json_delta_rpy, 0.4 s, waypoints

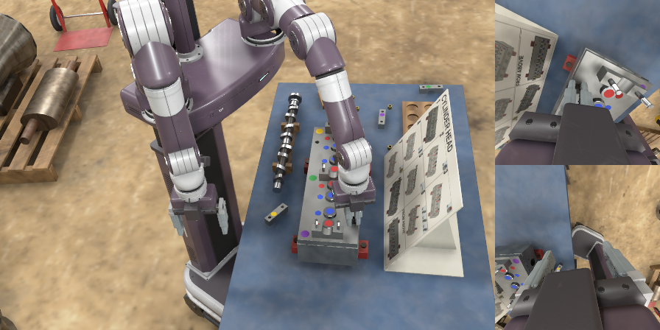R 283 -335 231, 1 0 -100, -79 -61 0, 94. L 508 -48 136, 0 1 -100, -71 -71 0, 11. Base. Camera 975 -797 1196, -53 49 -69, 75 65 -12

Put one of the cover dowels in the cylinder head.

{"right": {"position": {"x": 0.2, "y": 0.1, "z": 0.0}, "rotation": {"roll": -0.1, "pitch": 0.0, "yaw": 0.0}}, "left": {"position": {"x": 0.7, "y": 0.3, "z": -1.1}, "rotation": {"roll": 0.1, "pitch": 0.1, "yaw": 0.0}, "grip": 0.26}, "base": {"forward": 0.1, "left": 0.0, "turn_left": 0.0}}
